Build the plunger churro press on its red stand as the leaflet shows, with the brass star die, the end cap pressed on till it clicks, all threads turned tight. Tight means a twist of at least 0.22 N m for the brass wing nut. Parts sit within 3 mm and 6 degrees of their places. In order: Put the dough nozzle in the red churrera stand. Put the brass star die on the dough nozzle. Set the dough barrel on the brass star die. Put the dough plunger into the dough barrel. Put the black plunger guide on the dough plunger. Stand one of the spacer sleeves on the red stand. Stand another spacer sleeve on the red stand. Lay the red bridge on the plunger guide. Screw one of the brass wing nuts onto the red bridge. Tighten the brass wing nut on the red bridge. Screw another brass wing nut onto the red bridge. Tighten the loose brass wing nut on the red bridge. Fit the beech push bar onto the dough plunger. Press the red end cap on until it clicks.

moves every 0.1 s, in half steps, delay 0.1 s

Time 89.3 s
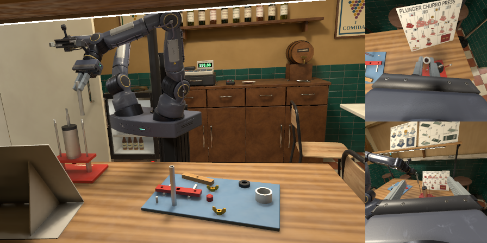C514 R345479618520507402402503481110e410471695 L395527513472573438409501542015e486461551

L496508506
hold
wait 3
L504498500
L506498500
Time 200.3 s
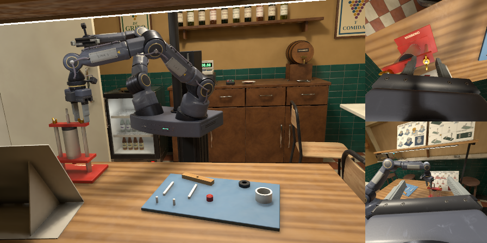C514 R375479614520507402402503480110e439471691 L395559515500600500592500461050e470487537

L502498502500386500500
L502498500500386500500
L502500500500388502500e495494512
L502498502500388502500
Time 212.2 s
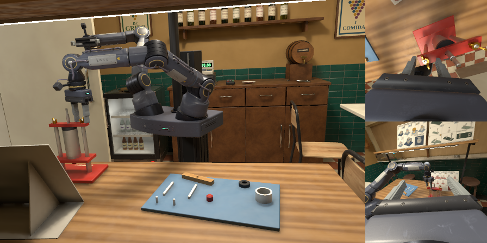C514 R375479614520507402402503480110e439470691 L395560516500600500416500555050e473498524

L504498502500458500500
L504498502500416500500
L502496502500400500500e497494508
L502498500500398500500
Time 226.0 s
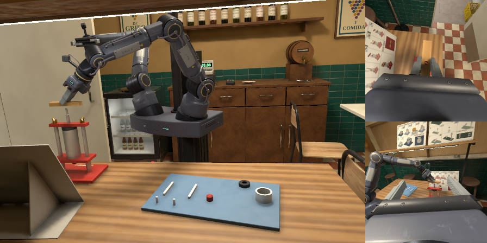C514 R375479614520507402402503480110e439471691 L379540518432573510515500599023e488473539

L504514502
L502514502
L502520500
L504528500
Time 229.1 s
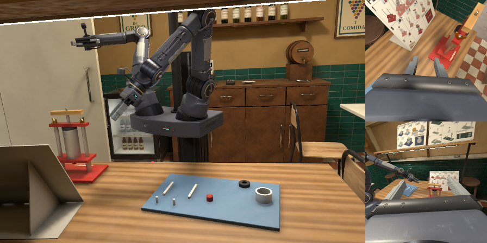C514 R375478614520507402402503480110e439471691 L434556496435570469457500590042e523463543

L590556451500466502500
L590558451498466500500e533524465
L590558451498466500500e529526466
L589556453498466502500e529530466
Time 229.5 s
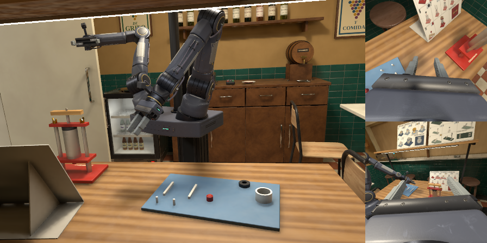C514 R375478614520507402402503480110e439470691 L454569485445569453436500577042e531468535

L593556453498464502500
L595556457498464502500
L593554457498466502500
L597552458498466500500
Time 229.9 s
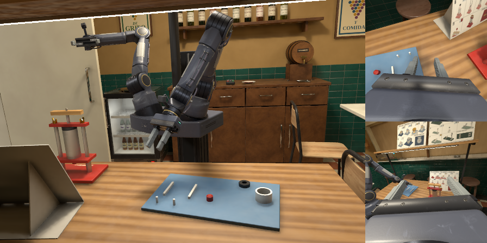C514 R375478614520507402402503480110e439471691 L474581475458567439418500557042e538476528

L599548460498466500500
L601546462498466500500
L604544464498466502500e527532480
L606542466498470500500
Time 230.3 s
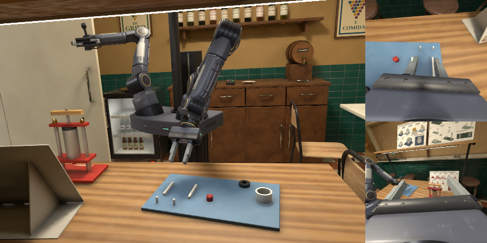C514 R376478614520507402402503480110e439471691 L495591466473566430406499535042e545483523

L602542466498476500500
L589544463498486500500
L573544462
L546536468500498500500
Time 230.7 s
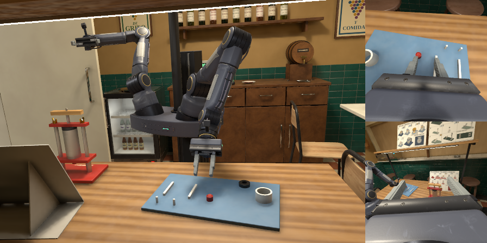C514 R376478614520507402402503480110e439471691 L514601458482565427403500524042e554492521

L520526476
L503514488
L500504498
hold
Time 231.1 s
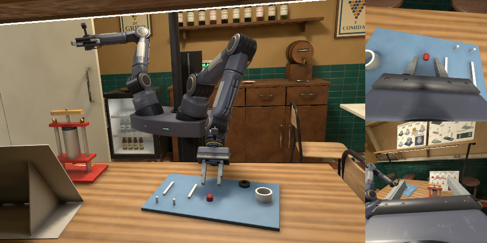C514 R376478614520507402402503480110e439470691 L517604455482566427403500524042e556496519

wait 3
L498498500
hold
L498500500
hold
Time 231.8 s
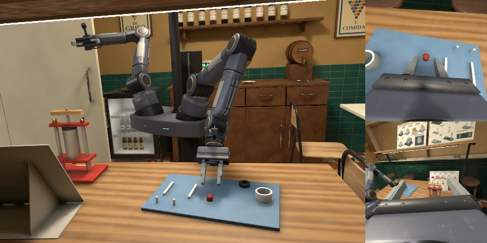C514 R376478614520507402402503480110e439471691 L517604455482566427403500524042e555496519

hold
L500498502
L500502498
L497512488
L494522480
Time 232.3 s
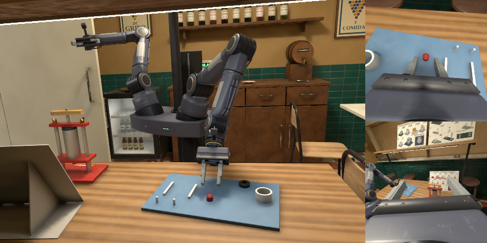C514 R376478614520507402402503480110e439471691 L517605454482566427403500524042e555497518

L492528475
L494526474
L494520480
L497512488
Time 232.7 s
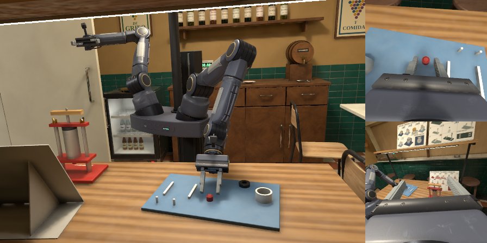C514 R376478614520507402402503480110e439471691 L515611449482566427403500524042e554503514

hold
hold
L500498502500500500460
L500498502500500500460
L500498502500500500460
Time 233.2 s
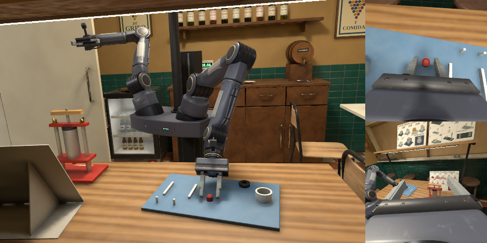C514 R376478614520507402402503480110e439471691 L515612448482566427403500524042e554504513

L500498502500500500462
hold
hold
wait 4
L500484500
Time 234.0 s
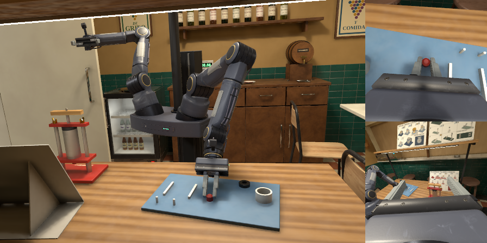C514 R376478614520507402402503480110e439471691 L515612448482566427403500524021e554504513

L496468502
L479450514500502500500
L458436523
L435432535500504500500e449434520
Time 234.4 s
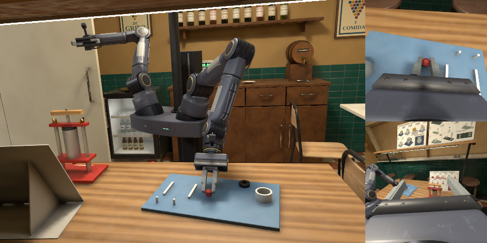C514 R376478614520507402402503480110e439470691 L512604449481566427403500524021e550495517

L421436542500508500500e443438520
L413438545500508500500e444444522
L409440545500508500500
L409444545500508500500
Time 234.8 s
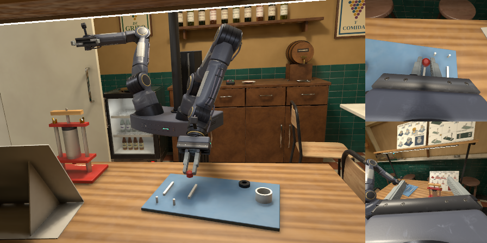C514 R375478614520507402402503480110e439471691 L494591458478566428404500529021e539483522

L409446545500508500500
L407444545500508500500
L407444543500506500500
L407444541500506500500
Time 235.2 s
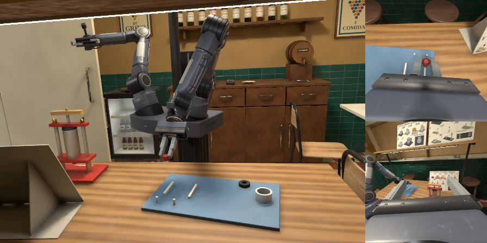C514 R375478614520507402402503480110e439471691 L475579468474566429406500534021e528474528

L409444541500508500500
L407442539500508500500
L407442539500508500500
L409444537500508500500
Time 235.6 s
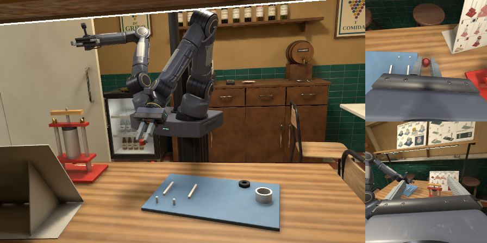C514 R375479614520507402402503480110e439471691 L455567476471566431408500539021e519468534

L407442539500508500500
L407444539500508502500
L407444541500508502500
L409448541500508500500
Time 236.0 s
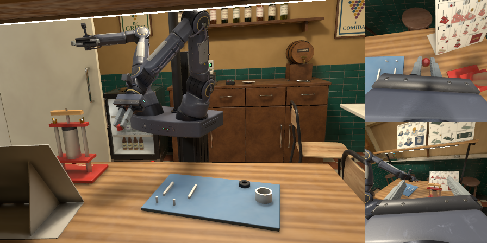C514 R375479614520507402402503480110e439471691 L434555485466566433410500545021e512466538

L407448543500508500500
L409452545500508500500
L408454549500508500500
L406458553498508502500
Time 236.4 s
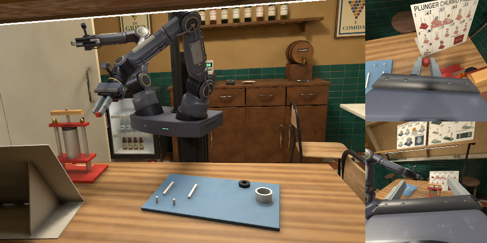C514 R375479614520507402402503480110e439471691 L414544494463566435413500550021e502467540

L408462557498508502500
L410466559
L410470561500504500500
L418480556
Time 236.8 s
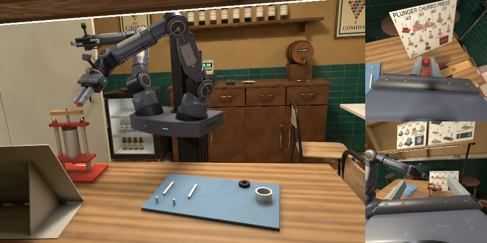C514 R375479614520507402402503480110e439471691 L394537506460566436415500553021e488470542

L430490552
L453502538
L475512520
L492514507
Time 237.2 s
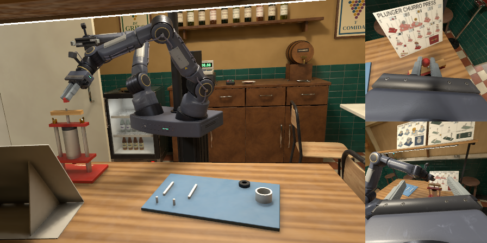C514 R375479614520507402402503480110e439471691 L380536516459566436416501554021e478474546

L500514502
L504510502
L504508500
hold
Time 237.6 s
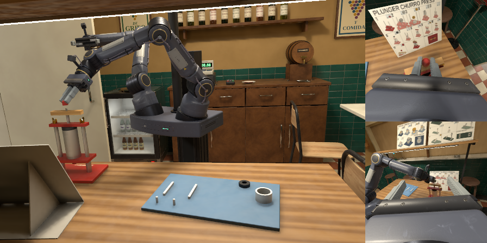C514 R375479614520507402402503480110e439471691 L379539516459566436416500554021e477475546

hold
hold
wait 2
L506498500
hold
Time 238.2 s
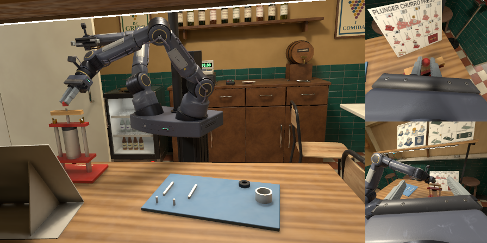C514 R375479614520507402402503480110e439471691 L380539516459566437416500554021e477475546

hold
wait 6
L502502502
L502508504
L502512504
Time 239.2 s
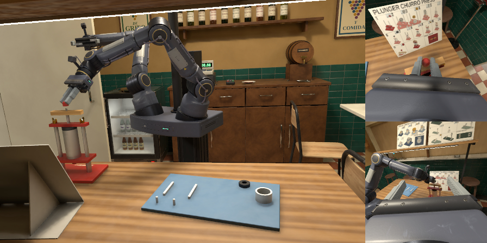C514 R375479614520507402402503480110e439471691 L380540516459566437416500554021e477475545

L502512502
L502514500502500502500
L504516500
L504516500500500500500
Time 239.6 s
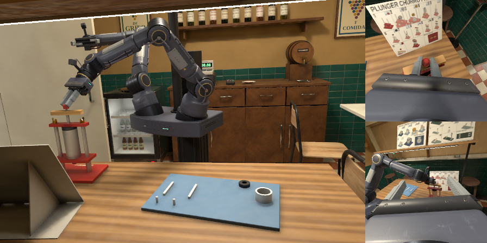C514 R375479614520507402402503480110e439471691 L380543516459566437416499554021e476476545

L502514502
hold
hold
L502512500
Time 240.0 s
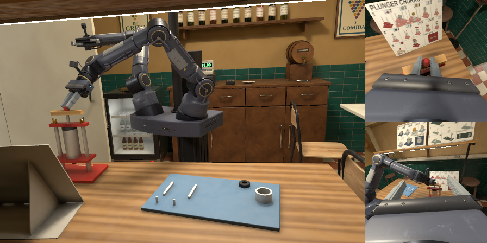C514 R375479614520507402402503480110e439470691 L380544517459565436416500554021e476476545

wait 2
L502506500
L502502500
L502498500
L504492502
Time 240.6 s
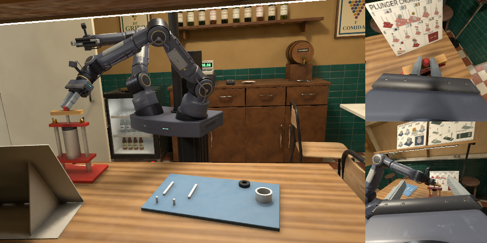C514 R375479614520507402402503480110e439471691 L379544517459566437416500554021e476476545

hold
hold
hold
hold
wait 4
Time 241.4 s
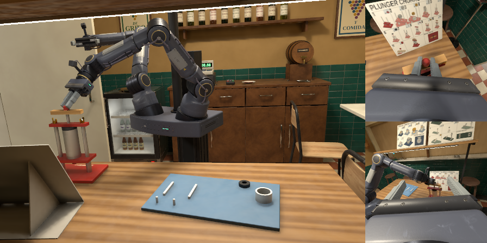C514 R375479614520507402402503480110e439471691 L380544517459566437416500554021e476476545

L502500500
L502504500
hold
L504500502
hold
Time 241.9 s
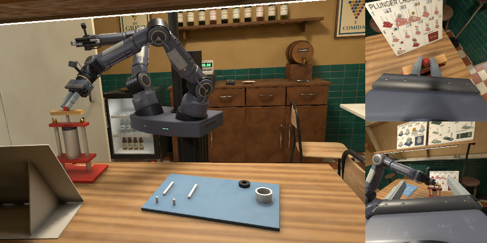C514 R375479614520507402402503480110e439471691 L380544517459566437416500554021e476476545

hold
hold
hold
hold
L502502500
hold
hold
L502502500500500500513
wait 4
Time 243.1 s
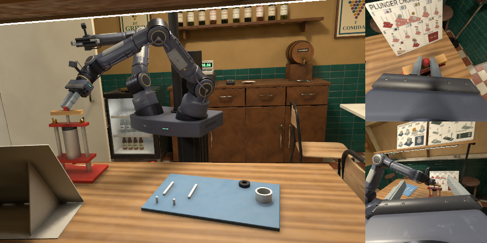C514 R375479614520507402402503480110e439471691 L379545517459566437416500554029e475476545

L504498500
hold
hold
hold
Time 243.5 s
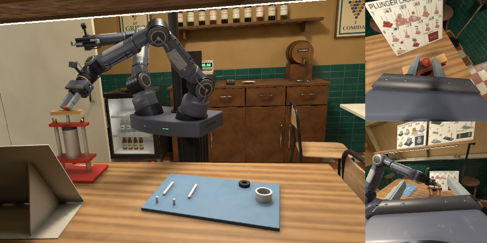C514 R375479614520507402402503480110e439471691 L380545517459566437416500554034e476476545

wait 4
L509488509500500500540
L516476521500500500540
L531466544500500500540
L545464563500500500540
L554466582500500500529
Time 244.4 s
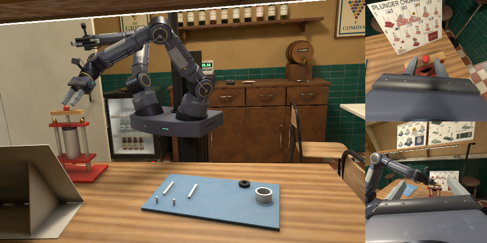C514 R375479614520507402402503480110e439471691 L384540523459566437416500554058e481471548

L559470588
L559476588
L554484578
L541490559
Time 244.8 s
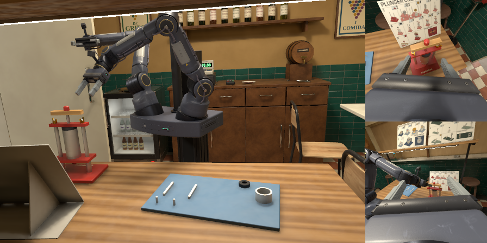C514 R375479614520507402402503480110e439471691 L396534541459565437416500555080e488464555

L527494536
L513498515
hold
hold
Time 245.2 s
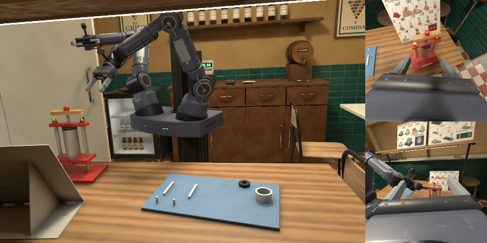C514 R375479614520507402402503480110e439471691 L400533548459566437416500554080e490463557

hold
hold
hold
hold
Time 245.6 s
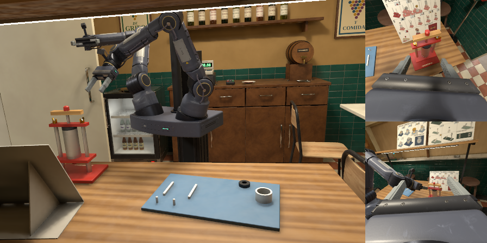C514 R375479614520507402402503480110e439471691 L400533548459566437416500554080e490463557

hold
hold
hold
hold
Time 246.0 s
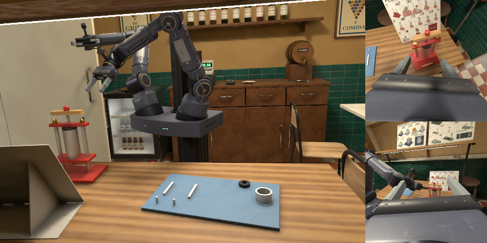C514 R375479614520507402402503480110e439471691 L400533548459566437416500554080e490463557

done
